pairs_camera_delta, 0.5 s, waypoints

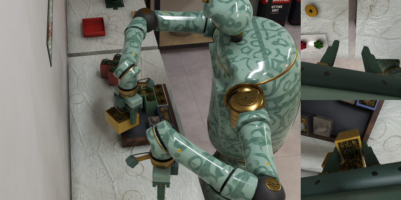R -78 62 1570, -1 75 66, 60 53 -60, 44. L 32 254 1253, 0 75 66, 6 -66 75, 51. Base. Camera 1191, 0 -75 -66

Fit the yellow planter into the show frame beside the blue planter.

R: position x=+46 y=+10 z=+4 rotation rx=-0.2 ry=+20.6 rz=+18.2 grip=-14 | L: position x=+0 y=+0 z=+0 rotation rx=-0.1 ry=+0.0 rz=+0.1 | base forward=+0 left=+0 turn_left=-0.1
